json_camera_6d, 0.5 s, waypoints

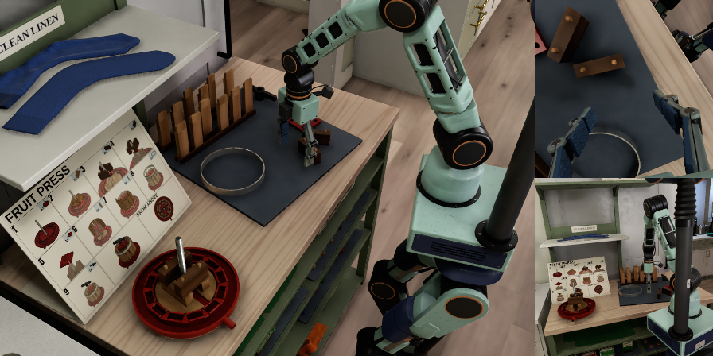R 77 -76 1581, 0 73 68, 59 55 -59, 94. Base. Camera 1108, 0 -73 -68
{"arm": {"position": [0.077, -0.076, 1.581], "rotation": [0.807, -0.404, 0.432, 0.591, 0.551, -0.589], "gripper": 0.094}, "base": [0.000, 0.000, 0.000]}

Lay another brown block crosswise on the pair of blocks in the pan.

{"arm": {"position": [0.117, -0.112, 1.626], "rotation": [0.830, -0.384, 0.405, 0.558, 0.568, -0.605], "gripper": 0.094}, "base": [0.000, 0.000, 0.000]}
